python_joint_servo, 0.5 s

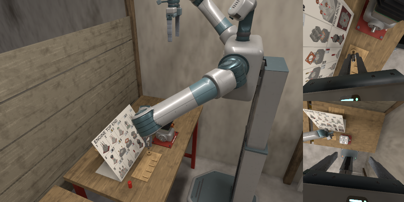R joints 134 24 -90 103 -47 98 -98, 438 -60 705, 0 0 -100, 0 -100 0, 128. L joints 69 48 -104 108 -115 67 7, 506 269 94, 1 0 -100, -87 -50 -1, 20. Torso joints 924. Base. Camera 50 1110 977, 38 -78 -50, -91 -40 -6
right.servo_j([2.330, 0.421, -1.576, 1.794, -0.822, 1.702, -1.718])
right.gripper.move(0.128)
left.servo_j([1.197, 0.838, -1.822, 1.885, -2.011, 1.161, 0.125])
left.gripper.move(0.020)
torso.move(0.924)
base.move(0.000, 0.000, 0.000)

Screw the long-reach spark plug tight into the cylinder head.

right.servo_j([2.331, 0.421, -1.576, 1.793, -0.822, 1.703, -1.719])
left.servo_j([1.396, 0.840, -1.741, 2.102, -1.834, 1.372, 0.260])
left.gripper.move(0.000)
